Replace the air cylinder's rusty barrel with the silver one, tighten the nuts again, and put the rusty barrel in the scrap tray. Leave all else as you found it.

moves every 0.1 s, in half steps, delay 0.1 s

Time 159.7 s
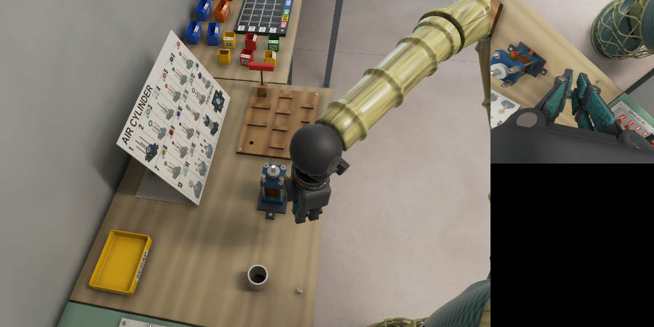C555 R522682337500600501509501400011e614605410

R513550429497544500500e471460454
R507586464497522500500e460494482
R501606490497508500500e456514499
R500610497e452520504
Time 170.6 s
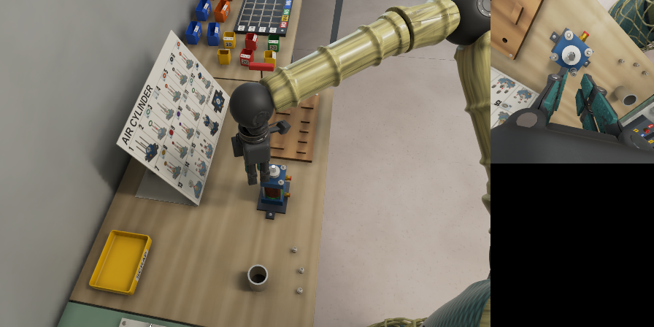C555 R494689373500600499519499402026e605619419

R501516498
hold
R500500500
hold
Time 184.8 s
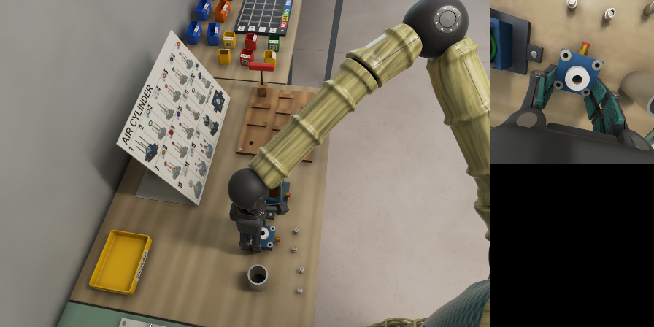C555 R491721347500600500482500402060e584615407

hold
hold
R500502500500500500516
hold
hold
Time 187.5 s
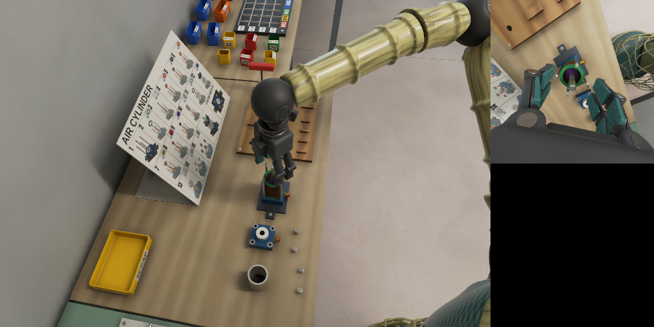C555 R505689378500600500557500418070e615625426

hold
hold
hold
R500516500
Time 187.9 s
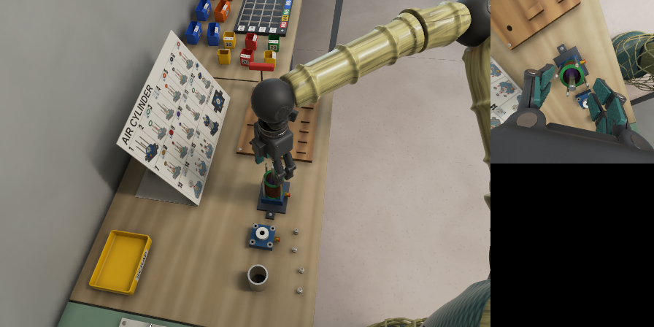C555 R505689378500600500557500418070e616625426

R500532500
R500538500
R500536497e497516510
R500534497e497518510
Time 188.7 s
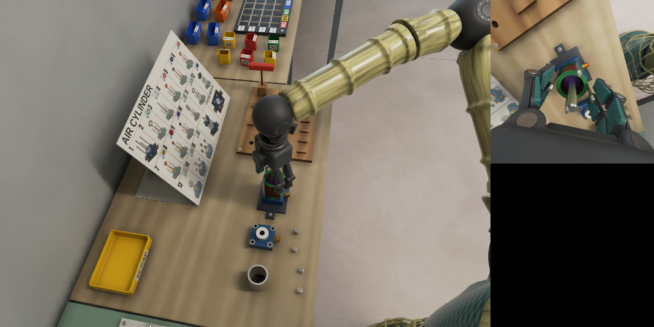C555 R505701378500600500557500418070e614629428

hold
R500500500500500500476
hold
hold
hold
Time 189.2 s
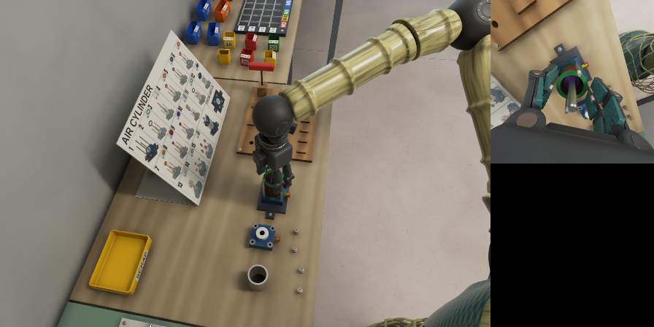C555 R505701378500600500557500418052e614629428

hold
R500500497500500500493
R500500497500500500504
hold
R500500500
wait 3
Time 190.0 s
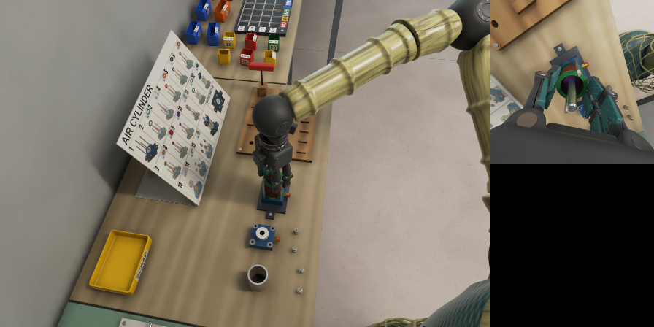C555 R505701378500600500557500418051e614629428

R500484500
R500470500
R498462499
R498458499
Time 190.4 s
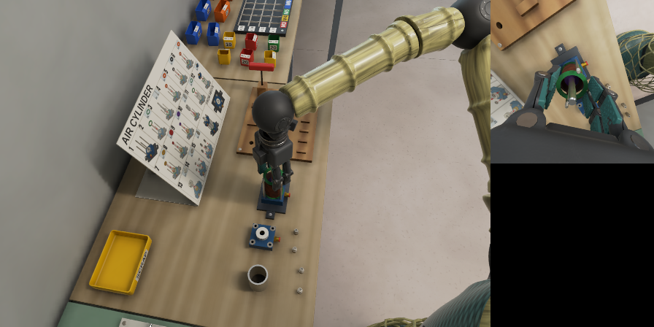C555 R505696378500600500557500418051e615627427

R500452500e507488495
R500448503500502500500e507490495
R496452520500508500500
R492464543500516500500
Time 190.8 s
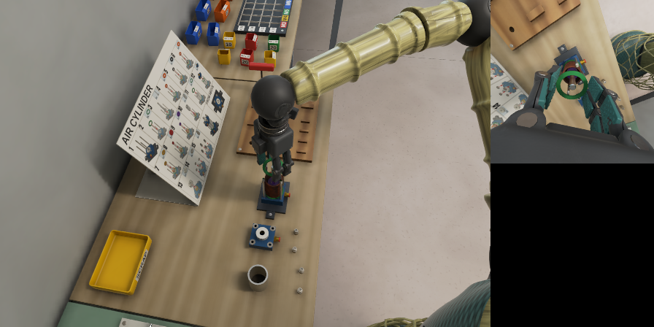C555 R505685380500600500555500416051e616624425

R489482572500526500500
R483494596502534501500e511512509
R480500607502538501500e507516511
R480502607501538498500e503512508
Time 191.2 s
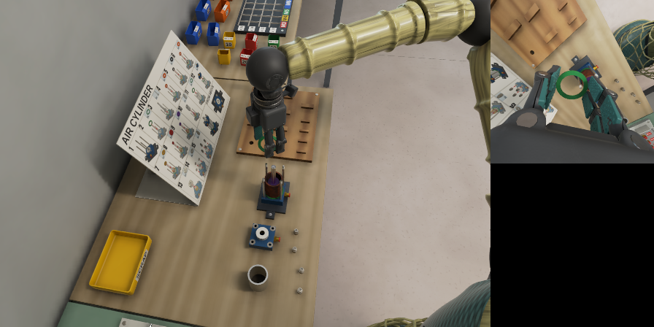C555 R501683399500600499534499406051e619626427

R483500606501538498500e498508506
R482500608503538500500e496508505
R482502608503538500500e492508503
R481508605503538500500e486510504
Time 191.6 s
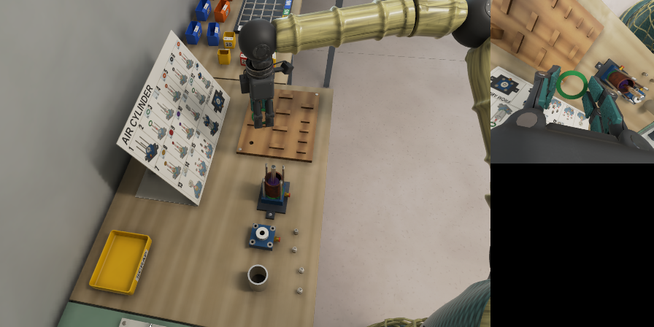C555 R498683422500600499506499400051e618628428

R482528598503536500500e484516507
R484552586503530500500e484524510
R488580561502522501500e488532514
R493600533502512501500e493536518
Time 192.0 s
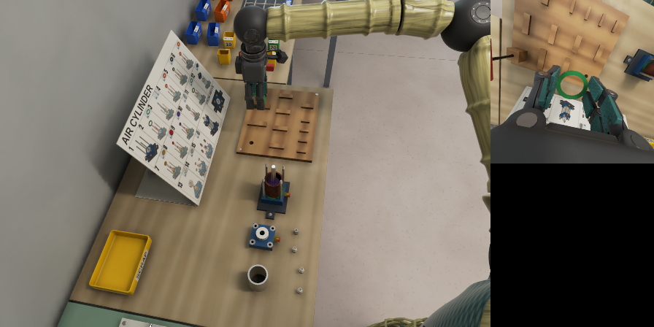C555 R494693441500600499484499401051e614633430

R498606512e496536517
R500600500e497534516
R500580497e497528513
R500558497e498520509
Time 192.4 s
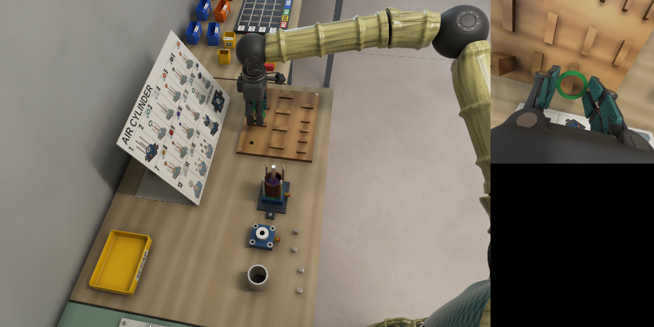C555 R494714442500600500482500402051e613640433

R500536497e498514506
R500520497
R501508498
R501502498
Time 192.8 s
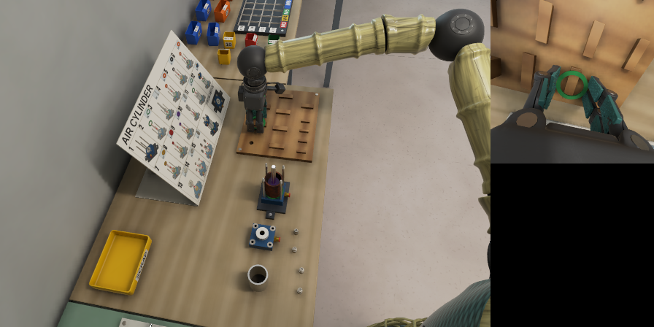C555 R494719442500600500482500402051e613642434

hold
hold
R500502500500500500514
hold
hold
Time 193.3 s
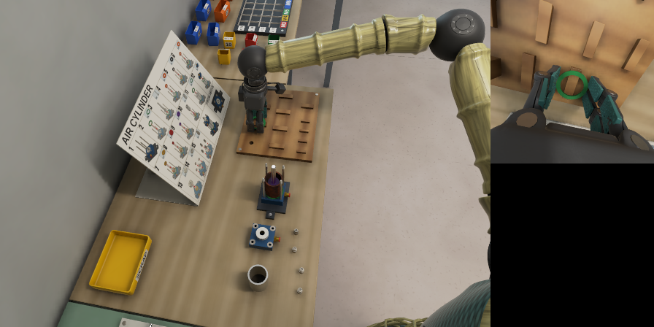C555 R494720442500600500482500402064e613642434

R500500497
hold
hold
hold
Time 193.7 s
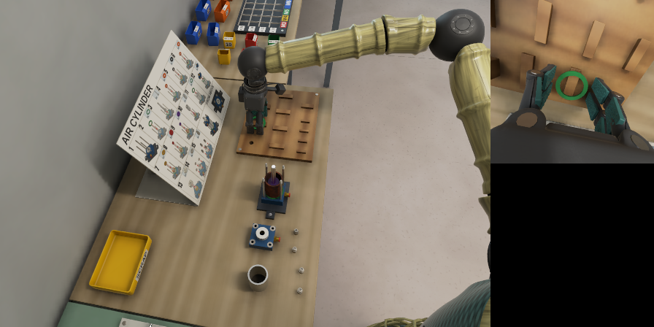C555 R494720442500600500482500402066e613642434

R500480500
R500460500
R500432497
R500414497e503472487
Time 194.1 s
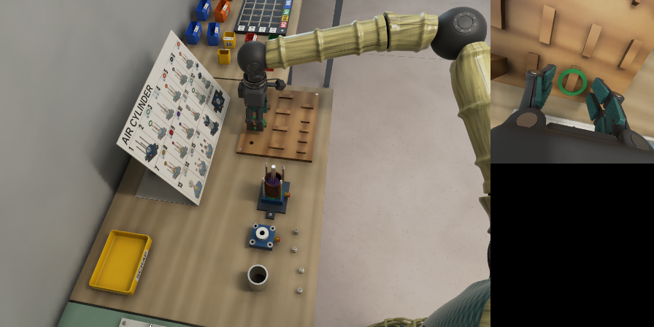C555 R494712442500600500482500402066e614639433

R500398494e505470485
R501396490500498500500e503466484
R505402467501488498500e504464483
R510416442501480498500e510468485
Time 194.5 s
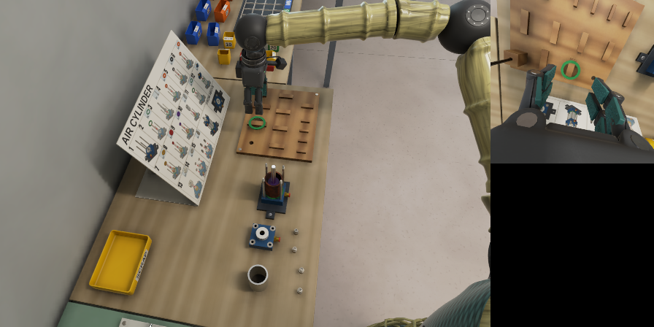C555 R495691439500600500486500401066e615632430

R513444417500472500500e515476489
R516472401500466500500e516482493
R517492394498462499500e512488495
R517498391498462499500e510490495
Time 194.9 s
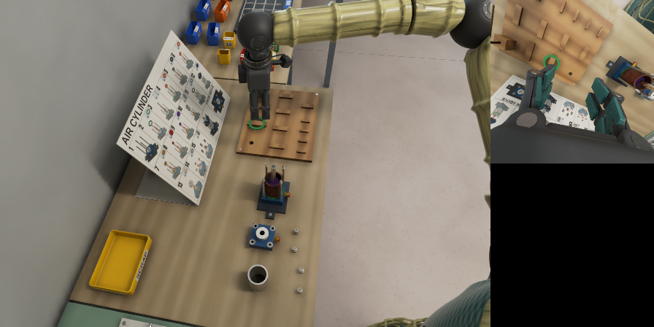C555 R498683419500600501510501400066e618627428

R517500391498462499500e505494497
R517500391498462499500
R518502392497462500500
R518502392497462500500
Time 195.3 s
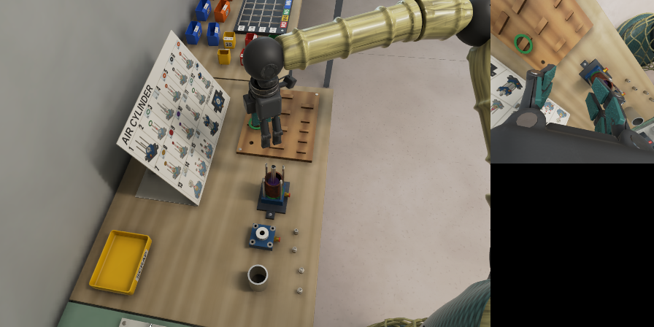C555 R502683396500600501537501407066e619625426

R516508401500464500500e487494494
R513518414500470500500e484500497
R507532446497482500500
R504536477497492500500
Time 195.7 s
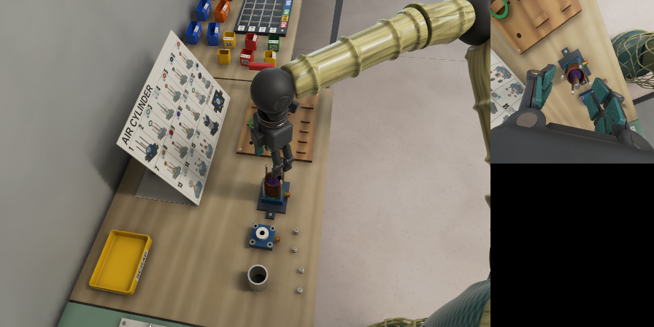C555 R505686379499600501556501417066e616624425

R501526496
R498508499498500499500
hold
hold
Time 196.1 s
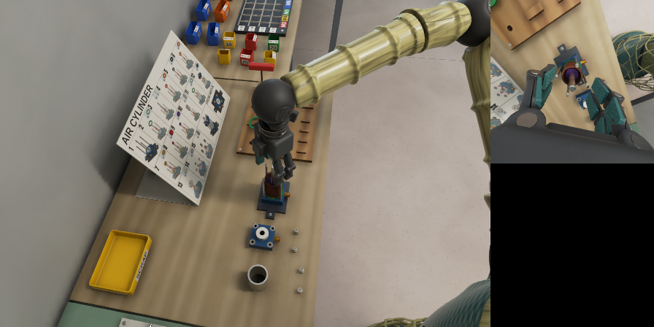C555 R505689378500600500557500418066e616625426

R500500500
hold
R500500500
hold
R500502500
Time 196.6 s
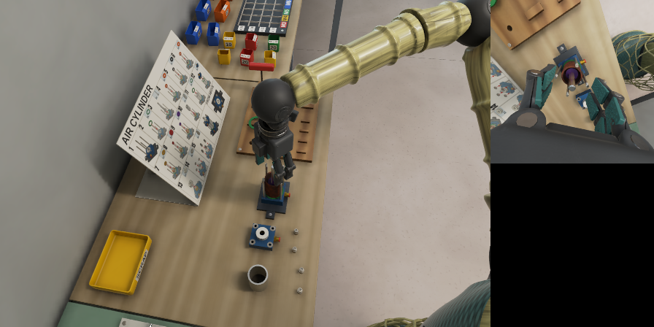C555 R505689378500600500557500418066e616625426

R498518499
R498536499
R500544500e494518510
R500544500e494520510
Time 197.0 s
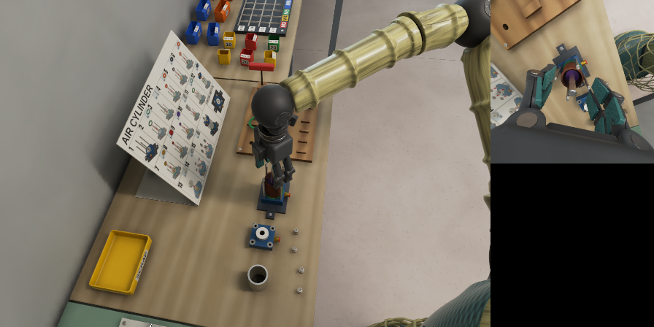C555 R505696378500600500557500418066e615627427

R500540500e494516508
R498532499
R500518497
hold
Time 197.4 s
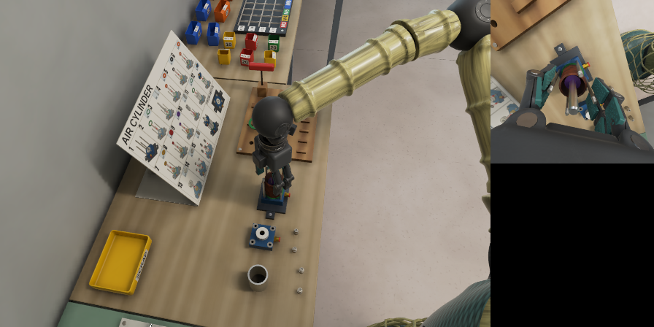C555 R505703378500600500557500418066e614629428

hold
hold
R500500500500500500460
R500500500500500500460
R500500500500500500460
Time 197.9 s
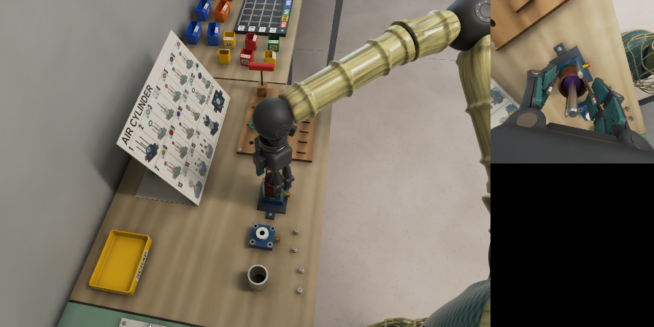C555 R505703378500600500557500418050e614629428

R500500500500500500490
R498500499500500500490
R498500499500500500490
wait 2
R501500498
hold
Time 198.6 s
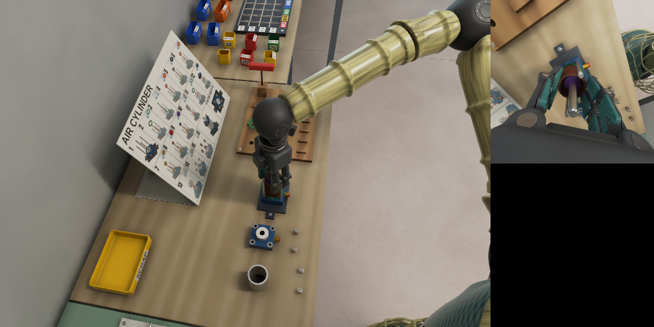C555 R505703378500600500557500418045e614629428

hold
hold
R500492500
R500486500
R498480499
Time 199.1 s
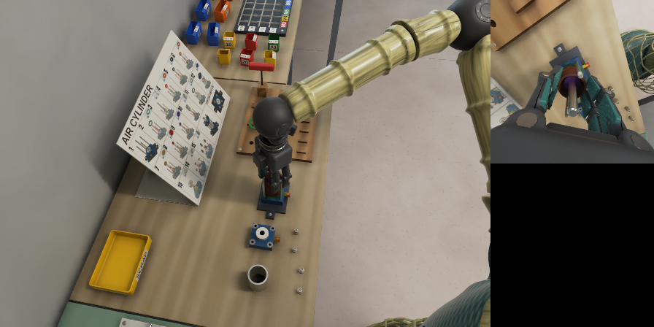C555 R505701379500600500557500418045e614629428

R498480499
R498480499
R500480500
R500480500
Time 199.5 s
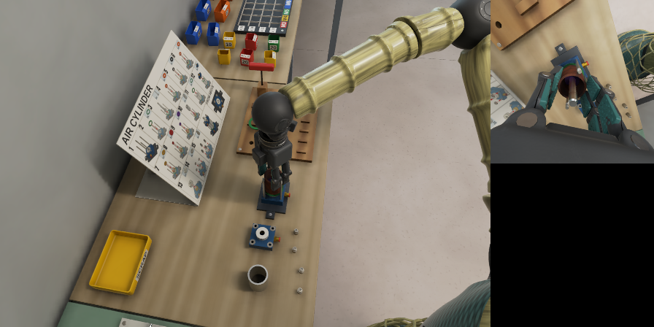C555 R505697379500600500557500418045e615627427

R501482498
hold
R500496500
Re497506503
